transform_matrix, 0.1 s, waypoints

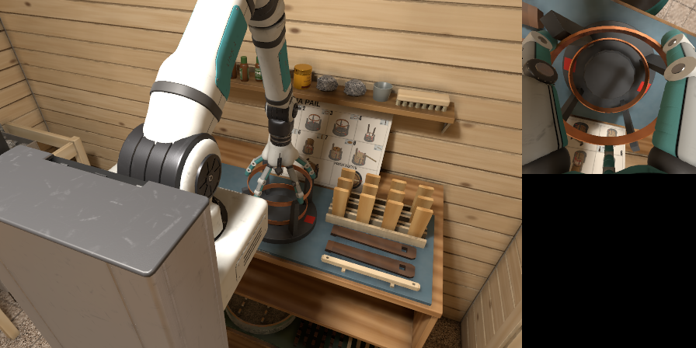R 529 -2 150, 0 0 -100, 59 80 0, 158, tips 0 -106 136, 102 -33 136, 62 85 137, -62 85 138, -101 -33 137. Base. Camera -260 -273 819, 73 31 -61, 38 -92 -1
matrix: -0.805 0.594 0.003 0.529 0.594 0.805 0.000 -0.002 -0.003 0.002 -1.000 0.150; gripper: 0.158; thumb: 0.000 -0.106 0.136; index: 0.102 -0.033 0.136; middle: 0.062 0.085 0.137; ring: -0.062 0.085 0.138; little: -0.101 -0.033 0.137
base: 0.000 0.000 0.000

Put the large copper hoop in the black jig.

matrix: -0.809 0.587 -0.003 0.529 0.587 0.809 -0.001 -0.002 0.002 -0.002 -1.000 0.162; thumb: 0.000 -0.112 0.131; index: 0.107 -0.035 0.132; middle: 0.066 0.090 0.133; ring: -0.065 0.090 0.133; little: -0.106 -0.035 0.132
base: 0.000 0.000 0.001
